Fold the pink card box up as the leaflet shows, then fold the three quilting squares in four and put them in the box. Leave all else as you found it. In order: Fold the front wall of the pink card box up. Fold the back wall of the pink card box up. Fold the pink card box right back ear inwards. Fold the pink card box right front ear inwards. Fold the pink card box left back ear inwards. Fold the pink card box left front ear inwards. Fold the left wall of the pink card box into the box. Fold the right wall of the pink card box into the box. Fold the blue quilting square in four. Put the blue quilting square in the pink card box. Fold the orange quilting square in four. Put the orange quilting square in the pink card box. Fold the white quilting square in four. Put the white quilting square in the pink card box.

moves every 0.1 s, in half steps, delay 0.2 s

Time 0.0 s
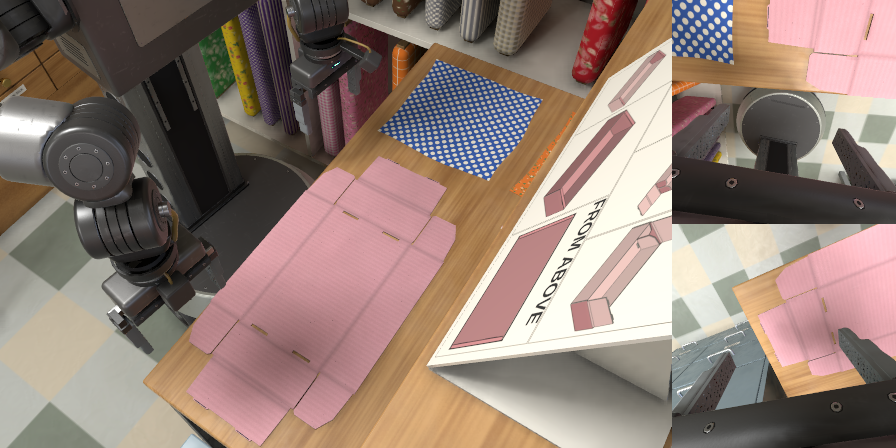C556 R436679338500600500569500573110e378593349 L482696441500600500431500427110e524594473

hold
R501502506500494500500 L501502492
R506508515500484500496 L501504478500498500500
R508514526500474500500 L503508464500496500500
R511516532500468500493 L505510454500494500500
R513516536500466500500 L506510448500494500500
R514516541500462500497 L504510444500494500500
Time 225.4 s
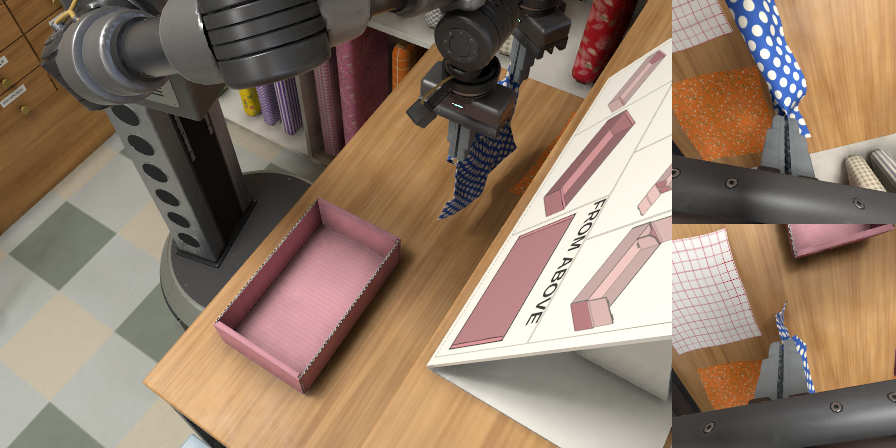C556 R532672391499600500419499559002e478588362 L558673428500600500459500591003e533591486

R505518497 L505520497
R498522502 L500522502
R493526505e503508494 L493526505
R489530508 L489530506
R486532510 L486534510
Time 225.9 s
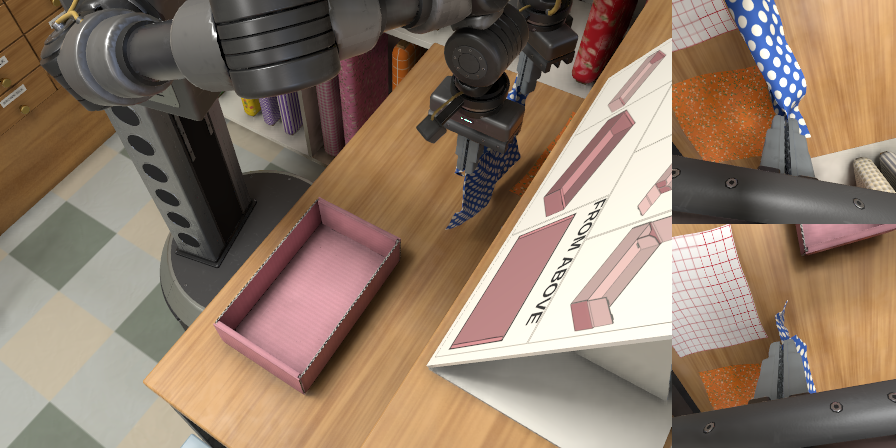C556 R532678390500600500419500558002e479591362 L559678428500600500459500591003e534595484

R484534512 L484534512
R482534513 L482532513
R480532513 L480532513
R475534517 L475534517
R471534520 L470534522
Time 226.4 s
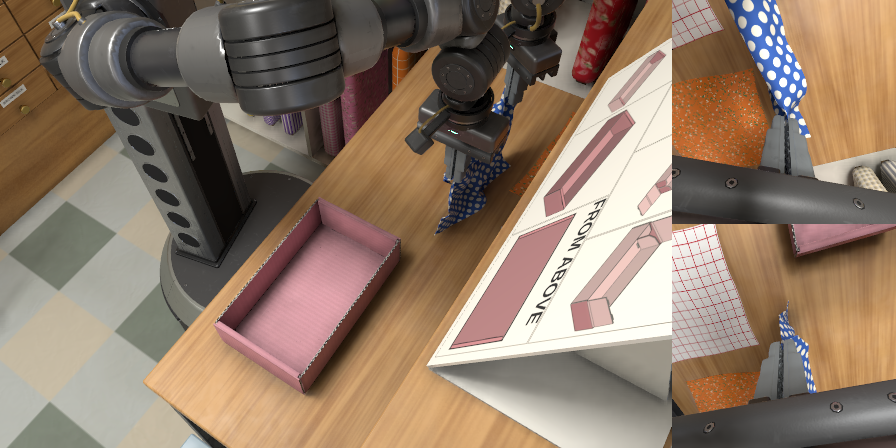C556 R529685393500600500419500559002e480594360 L555685430500600500459500591002e538598488

R468534524 L466536525
R464534527 L466534525e513510520
R461536529 L464536525
R462536527 L464534527
R464534525e508514501 L464534527
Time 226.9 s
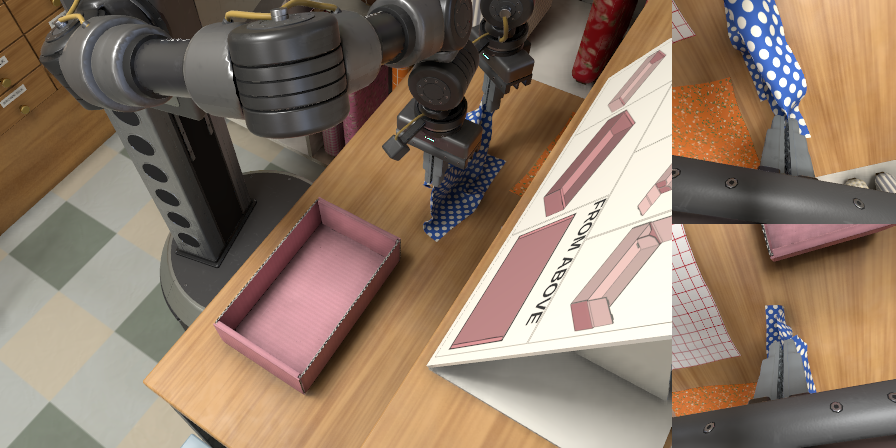C556 R520694399500600500419500559002e482599358 L547695436500600500459500591002e542601493

R466534523 L466534525
R468532524 L468534524
R468532522 L468532522
R468532522 L469530520
R468532522 L468530522
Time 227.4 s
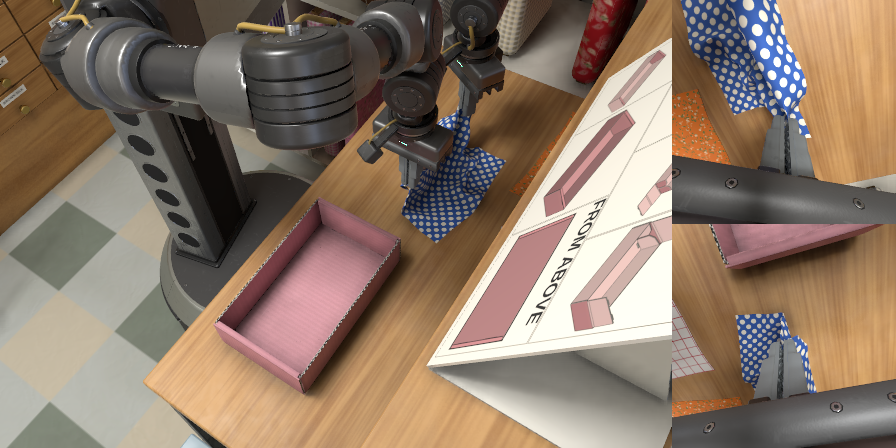C556 R512703405500600500419500559002e484604358 L539703442500600500459500591002e545606497

R470530522 L470532522
R473528520 L470532522
R473528520 L473530520
R473528520 L473528518
R475526518 L475526518
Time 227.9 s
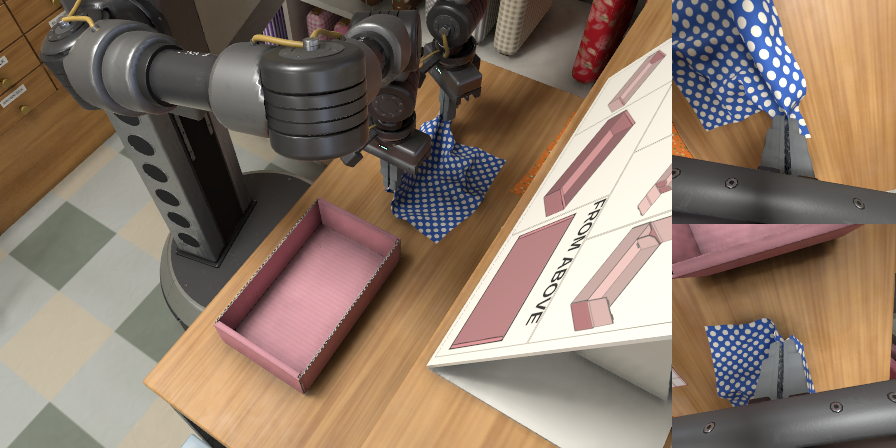C556 R506709409500600500419500558002e487609360 L532710446500600500459500591002e547611498

R475524517 L475524518
R478522515 L479522517e502508500
R480522515 L480520515
R480520513 L480518513
R480520513e510512514 L480520513
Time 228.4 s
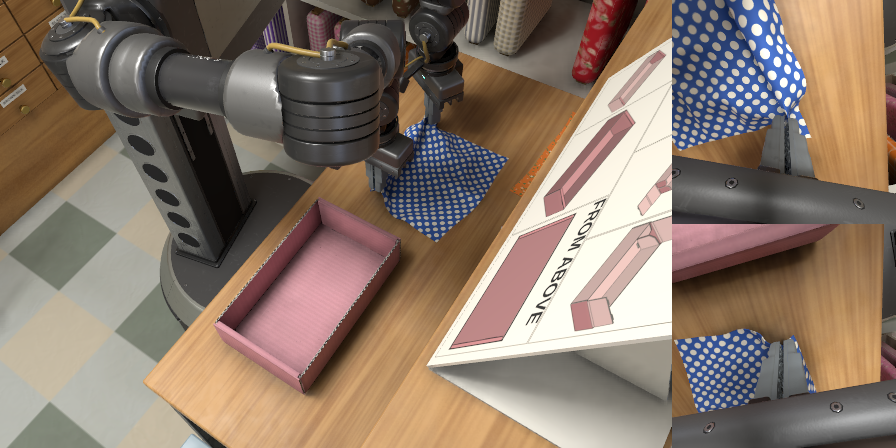C556 R500715413500600500419500558002e490614362 L527715451500600500459500591002e548614498

R482518513 L484518512
R484516512 L484518512
R487514508 L486514510
R489512506 L489512508
L493506503
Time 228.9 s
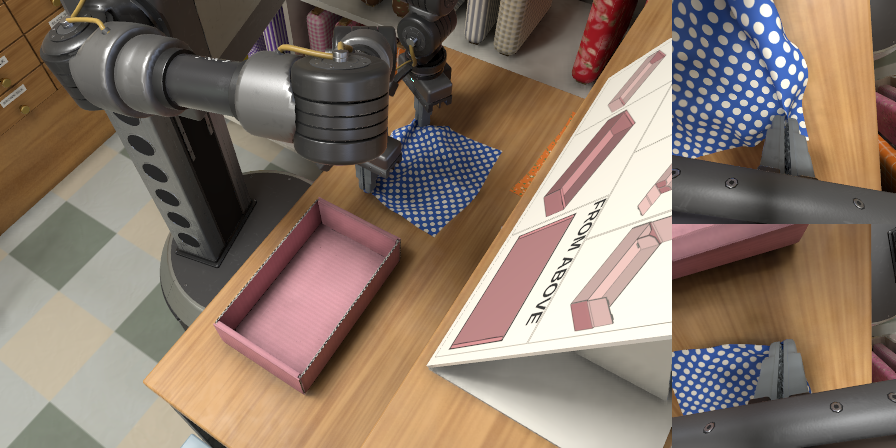C556 R496720416500600500419500558002e492617365 L523720454500600500459500591002e549618498

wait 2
R500500500
hold
R498500502500500500513 L498502502500500500513
R495500503 L497502504
R493500503500500500533 L495502505500500500530
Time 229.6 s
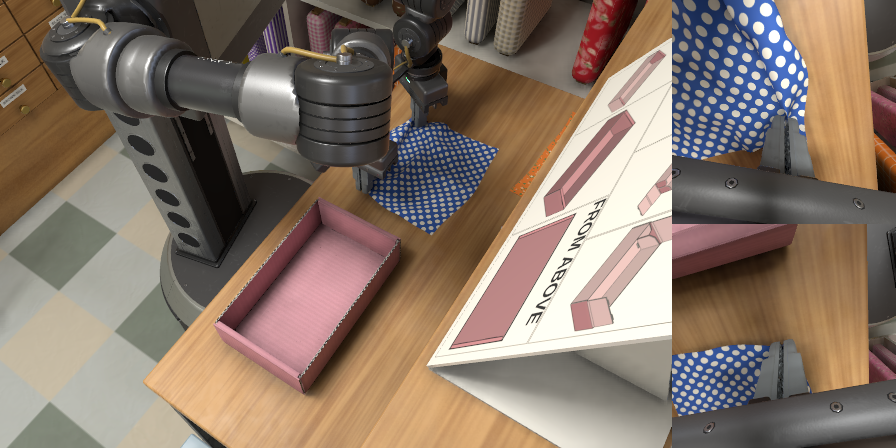C556 R495720417500600500419500559002e492618365 L522720454500600500459500591005e549618498

R493500503 L495502507
R493500503500500500523 L493500507500500500516
R493500503 L495500505
R495498503 L498496502
R498494502 L502492500
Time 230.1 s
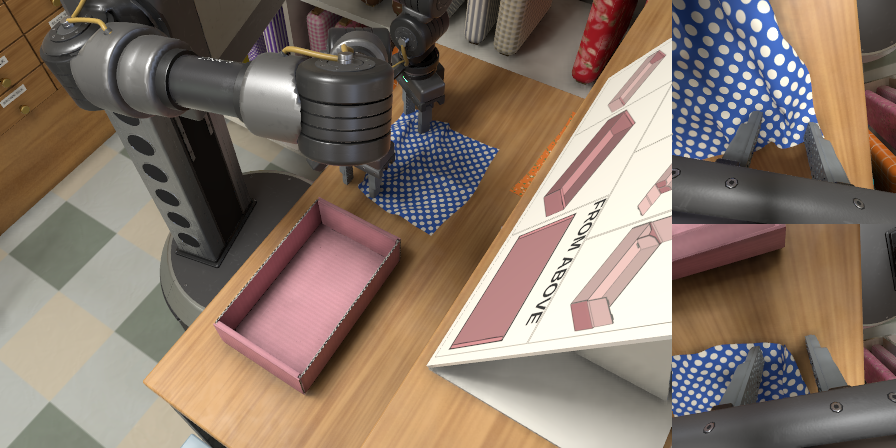C556 R494720417500600500419500558045e493618366 L521721455500600500459500591045e549619498

R502486498 L502486500500498500500
R503478496 L504478501500496500500
R505474497 L504474499500496500500
R505474497 L507474497500496500500
R509478495 L509478497500492500500
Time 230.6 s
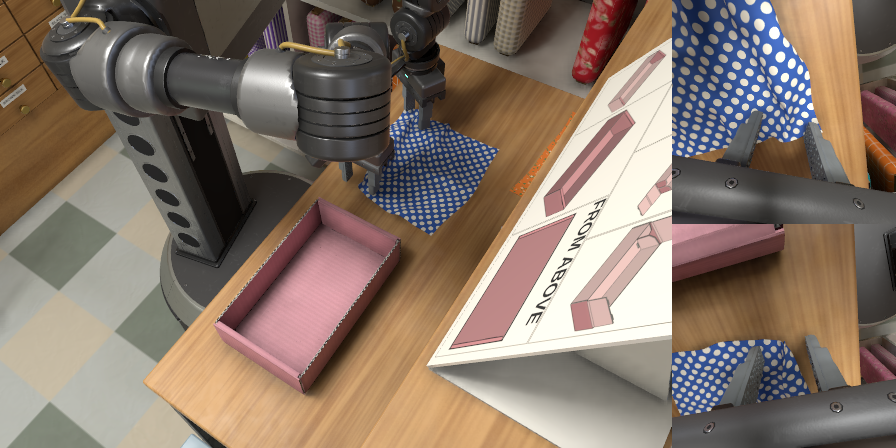C556 R494716417500600500419500558045e492615365 L522716455501600500457500590045e549616499

R511480492 L513482494500488500500
R516486490 L517484492500482500500
R518486487 L522486489500476500500
R523488483 L526488488500470500500
R525488480 L528490486500468500500
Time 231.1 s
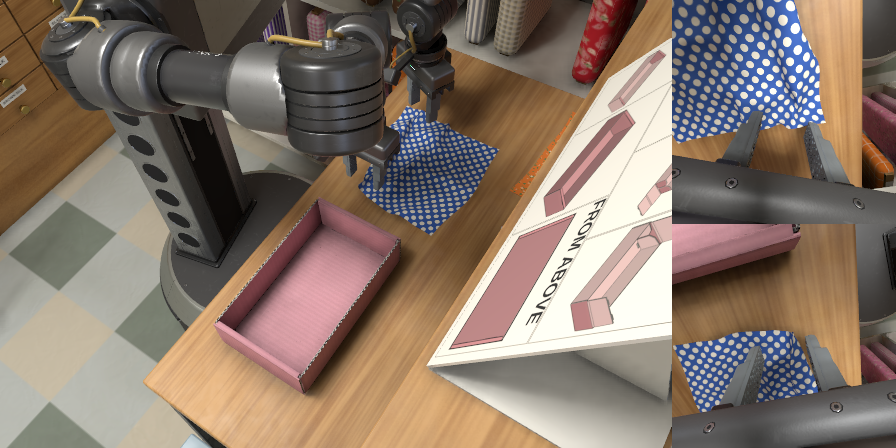C556 R497712415500600500419500558045e490612363 L525713454500600500447500585045e548613501

R527490480 L528490486500466500500
R527490480 L528490486500466500500
R523492483e493488493 L524492487500468500500e498494500
R520492487 L522492489500474500500
R513494492 L515494492500482500500
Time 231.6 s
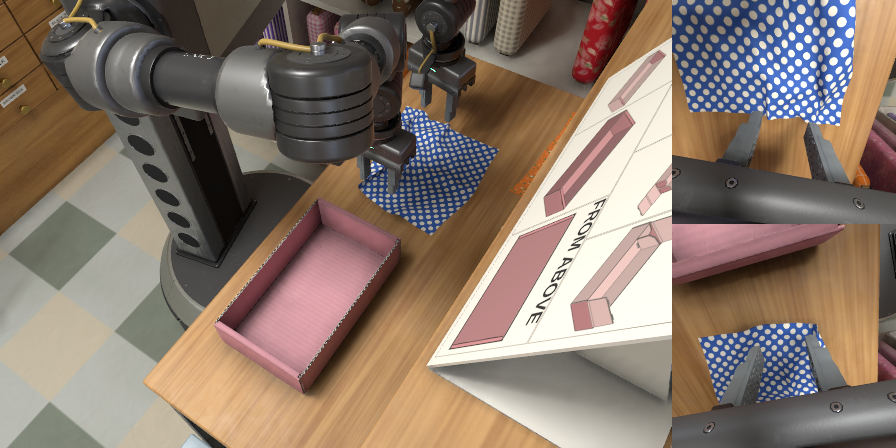C556 R503710410500600500419500559045e487610360 L531710450500600500426500567045e549612502

R507496495
hold
hold
hold
R497510504500502500500 L500510498
R495522505500504500500 L501522496500502500500
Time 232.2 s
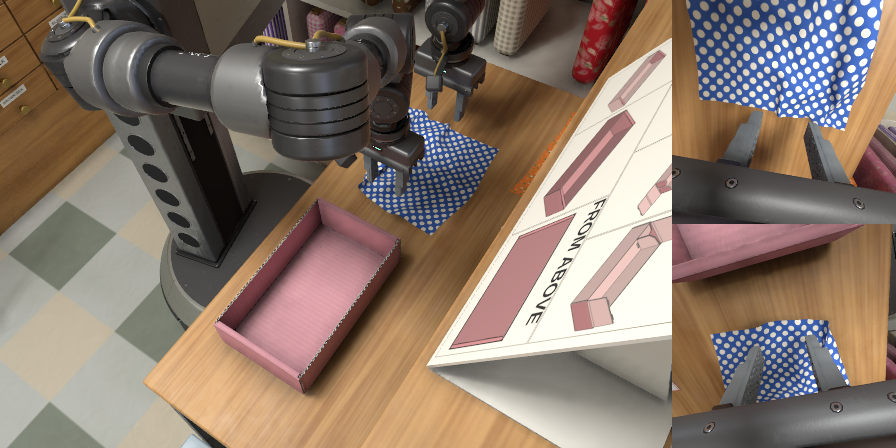C556 R505709409500600500419500558045e487609360 L533710449500600500421500561045e548612501

R493532507500508500500 L501532494500504500500
R493534507500510500500 L501534494500504500500
R493534507500508500500 L501532494500504500500
R495530505 L499530496
R497526504500502500500 L498526498
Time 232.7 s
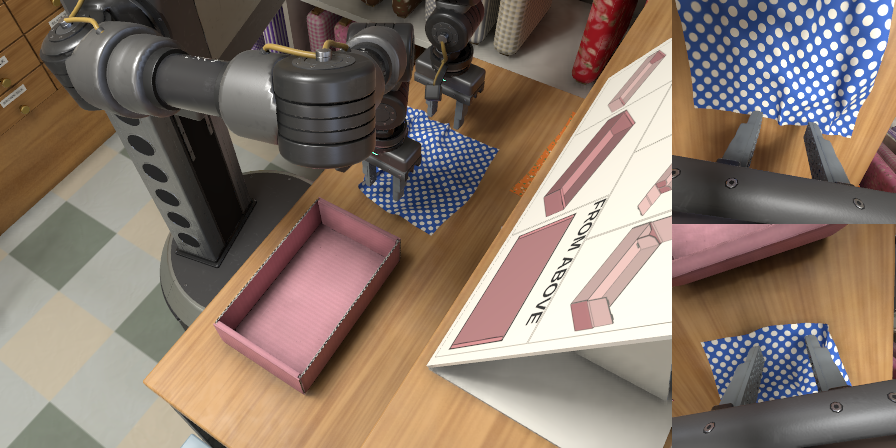C556 R504715410500600500422500563045e489615361 L534715448500600500422500563045e549617499

R500520500 L500522500
R500518500 L500518500
R500514500 L500516500
R500512500 L500512500
R500510500 L500510500
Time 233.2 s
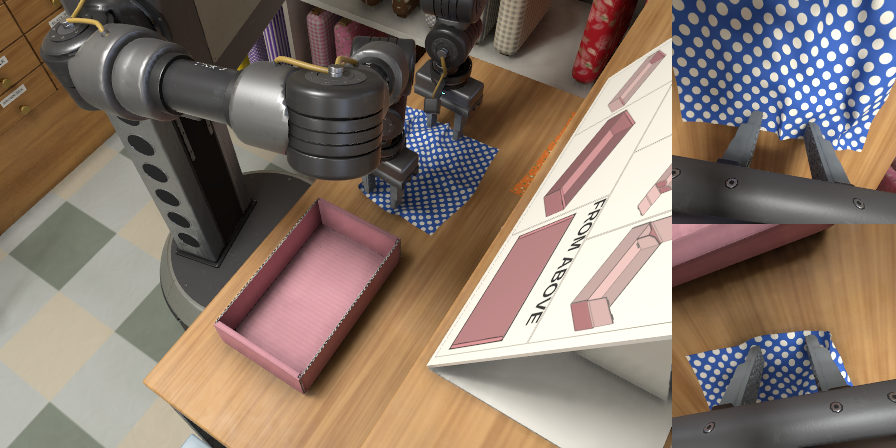C556 R503721411500600500423500564045e490619361 L533721448500600500423500563045e549621498

hold
R500506500
hold
R500506500500500500494 L500510500500502500494
hold
hold
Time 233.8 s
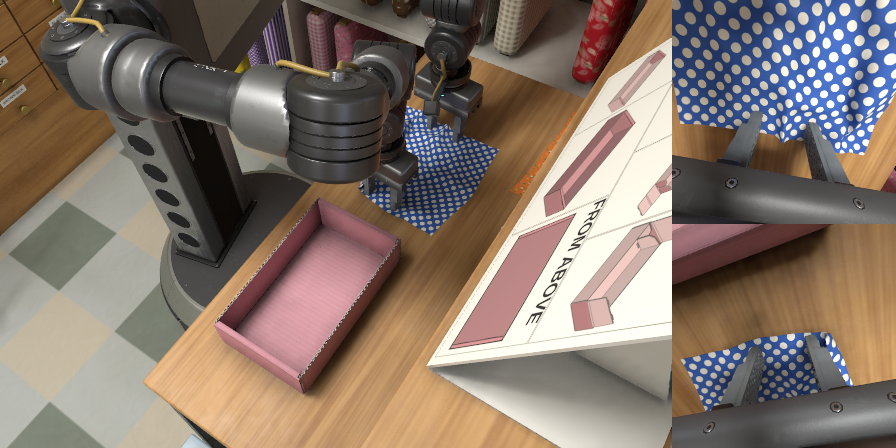C556 R503721411500600501423499564045e490620361 L533722448500600500423500563045e549621498

L500510502
R500506498
hold
R500506498498500500494 L500510500500500500494
hold
R503506496 L502510500
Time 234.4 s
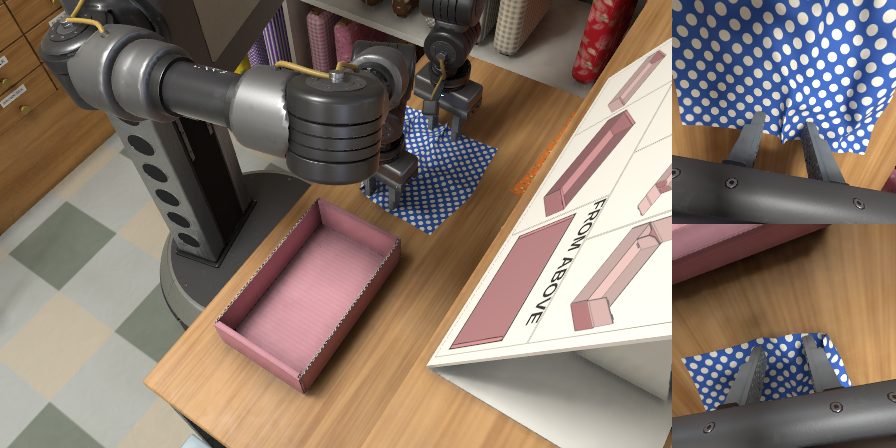C556 R503722411500600501423499564034e490620361 L533722448500600500423500564034e549621498

hold
R502506498498500500494 L502510500500498500494
R500506498
L500510500
hold
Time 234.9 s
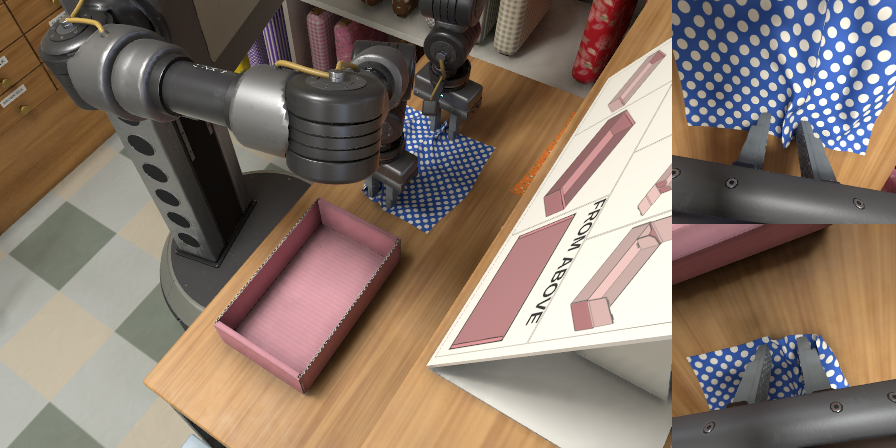C556 R503721411499600500423499563028e490620361 L533722448500600500423500563029e549621498

R500506498500502498495 L500510500500500500494
R502506498 L502510500
hold
hold
R502506498498500500494 L502510500500500502494
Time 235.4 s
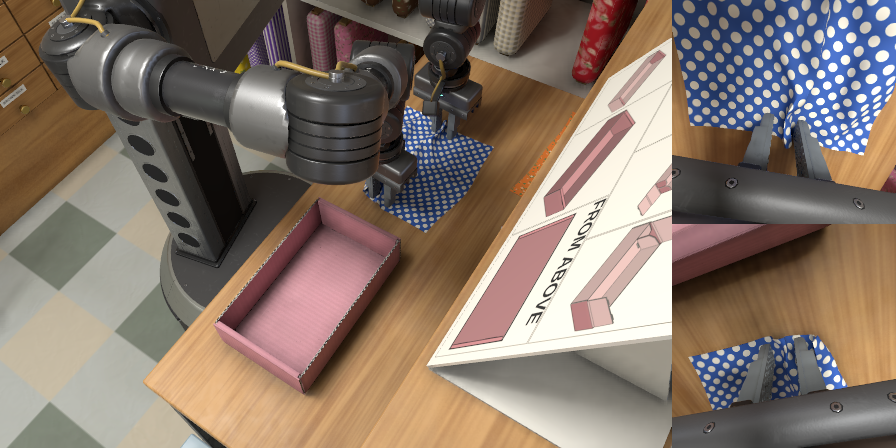C556 R503721411500600501423500564023e490620361 L533722448501600500423500563023e549621498

hold
L500510502
hold
R502506498500500500494 L500510500500500500494
hold
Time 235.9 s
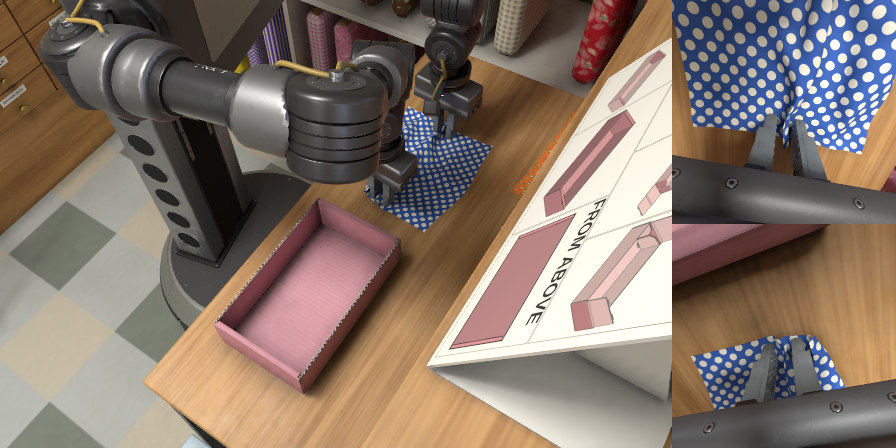C556 R503721411500600501423500564017e490620361 L533722448500600500423500564017e549622498

R503506496 L502510500
R503506496498500500500
R502506498498500500496 L502510500500500500496
hold
L500510502
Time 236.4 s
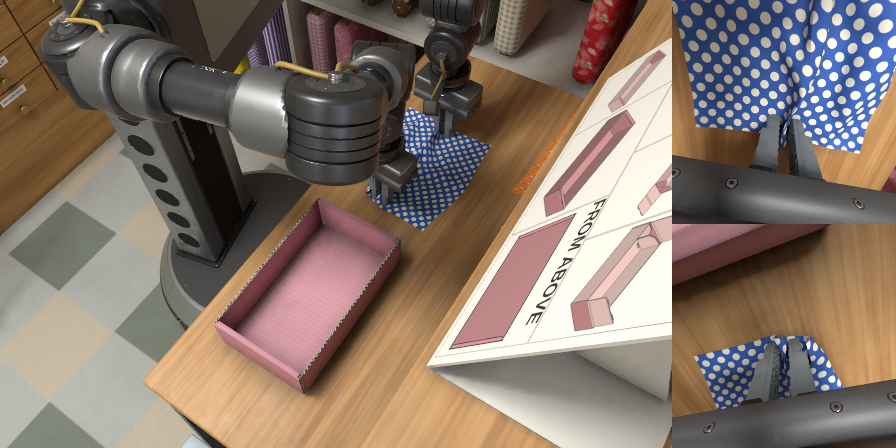C556 R503721411500600501423500564006e490620361 L533722448500600500423500564007e549622498

hold
hold
L502510500500500502495
R502506498
hold
L502510500500500500500
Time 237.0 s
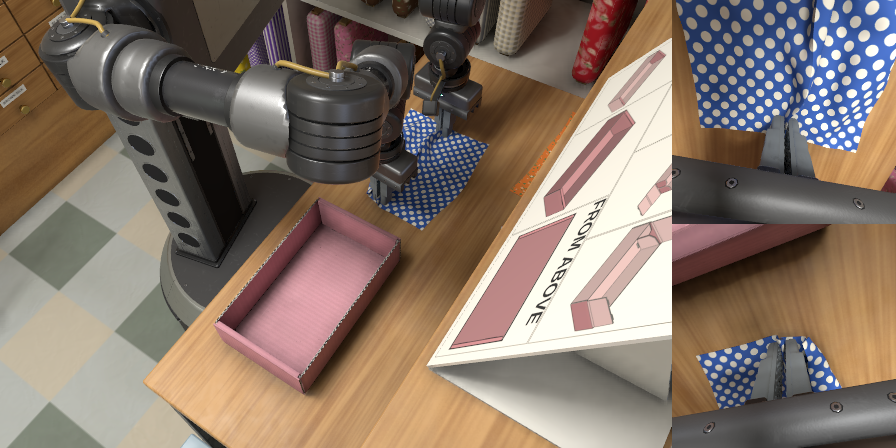C556 R503721411500600500423500564006e490620361 L533722448500600500423500564003e549622498

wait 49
R502500498 L502502500
R503492496 L502496500
R505484497500498500495 L502488500500498500500
R502478498e496476501 L500480500e496478499
R502476498 L500474500
R503474496 L500472498
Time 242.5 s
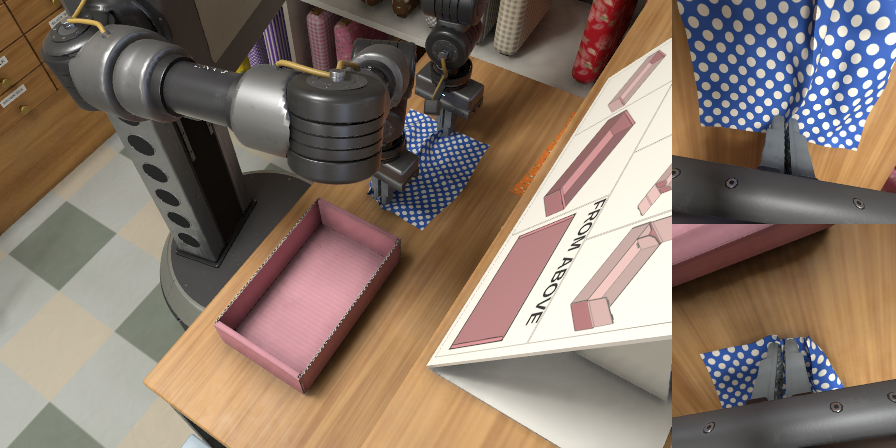C556 R504719411500600501423499563005e489618361 L534720448500600500422500563003e549620498

R505472497500498500500 L502472498500498500500
R507470497 L503470496
R509468495500498500500 L505466497500498500500
R509462493500498500500 L507462495500498500500
R514456490500498500500 L511456494
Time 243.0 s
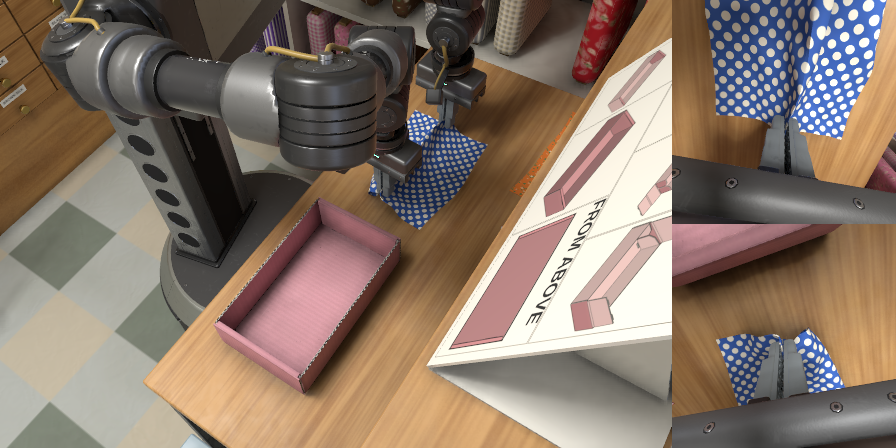C556 R505712410500600500422500562003e488612360 L534713447500600500422500562003e548614499

R518454487500498500500 L514454490500496500500
R523454483500496500500 L518452487
R523454483 L520454487500496500500
R523458483 L518460485
R522464485500498500500e488470500 L518464485500498500500
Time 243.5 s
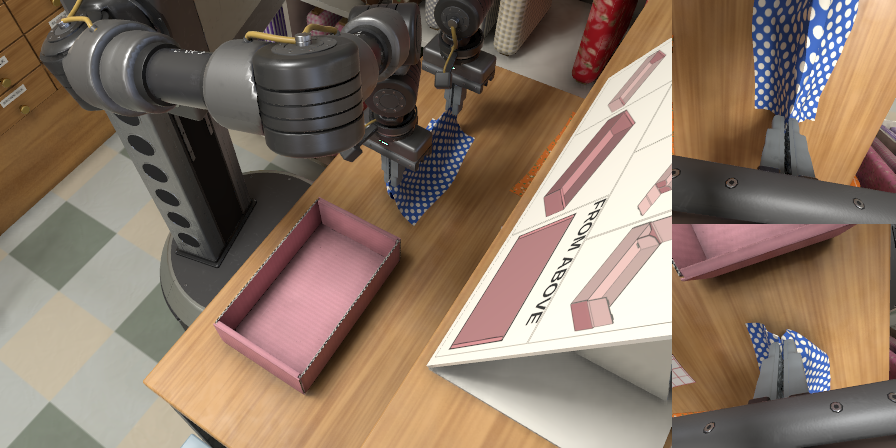C556 R509702407500600500420500561003e484604358 L537703445500600500420500561003e547607500

R523472483 L520470485500498500500
R525476483500498500500 L522474485
R525480482500498500500 L524480485500498500500
R527480482 L525482483
R525484482 L525484483500498500500
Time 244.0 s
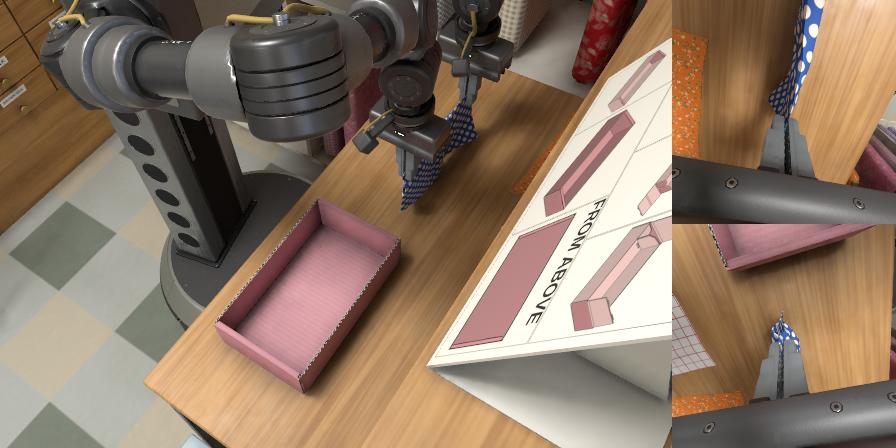C556 R514695403500600500420500560003e481599358 L542695442500600500420500559003e545603499

R523484483 L523484483
R518488487498498500500 L520486487
R516488488 L516490488
R511494494 L509494493
hold
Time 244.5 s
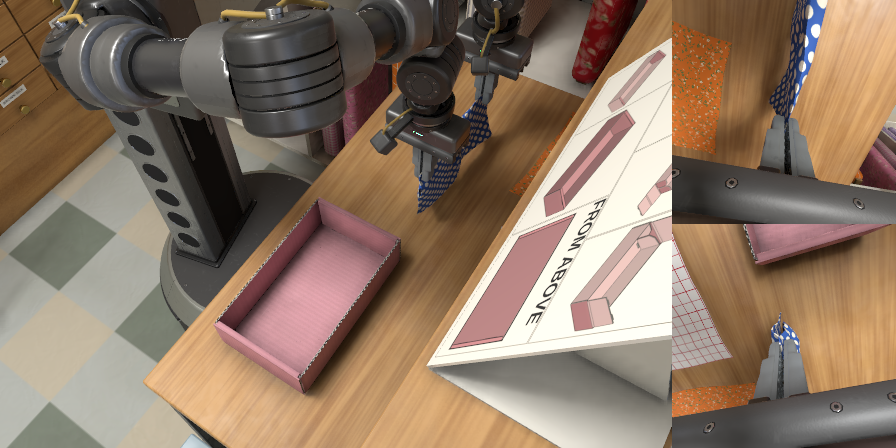C556 R520691399500600500419500558003e481597358 L548691438500600500419500559003e543602496

hold
hold
L500500500500498500500
hold
hold
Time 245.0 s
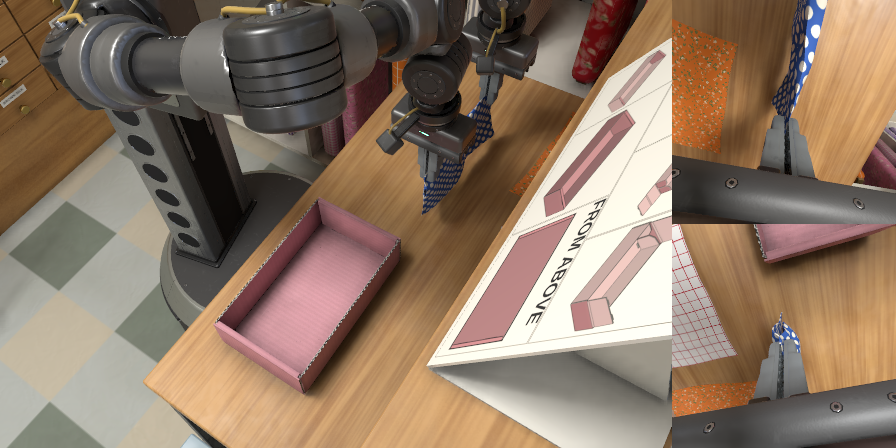C556 R521690398500600500419500558003e481597358 L548691437500600500419500558003e543602496

hold
hold
hold
hold
hold
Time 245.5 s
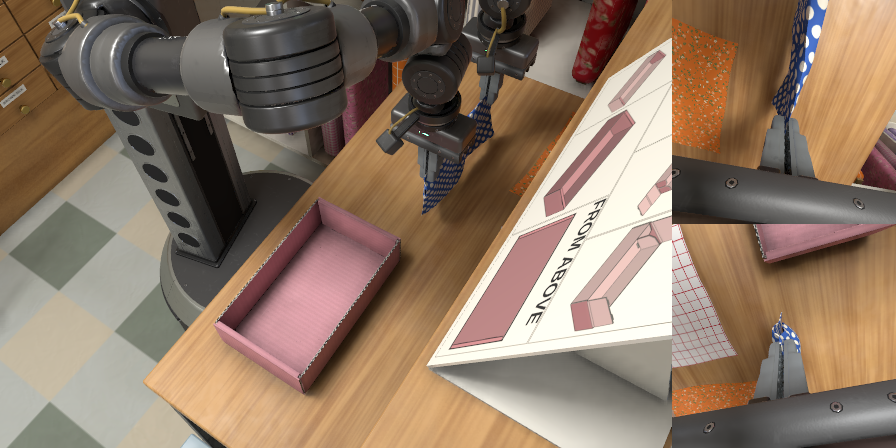C556 R521690398500600500419500558003e481597358 L548691437500600500418500558003e543602496

hold
hold
hold
hold
hold
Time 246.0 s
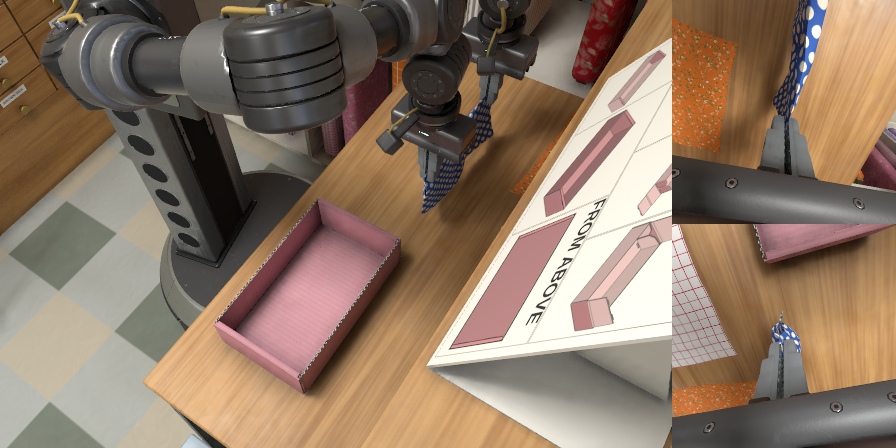C556 R521690398500600500419500558003e481597358 L548691437500600500418500558003e543602496

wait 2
R523488483 L523488483e487490480
R534476475 L534476475
R489472508502500500500 L489472508
R437480545e486474500 L435480545
R475492518 L477492519
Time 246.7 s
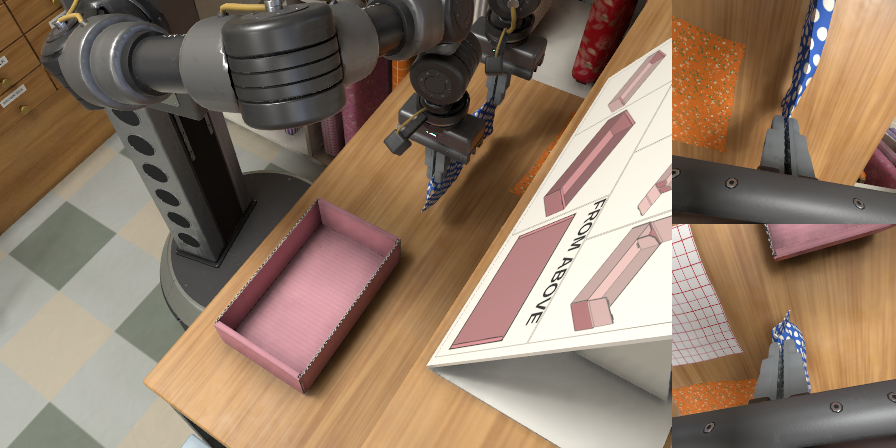C556 R524687396500600500419499559003e480596358 L551688435500600500418500558003e541599494

R547502469 L547504469e484506455
R528506478 L529506480e489498476
R456504526 L455502528e505480535
R444506538 L446504538
R495516509 L495518509
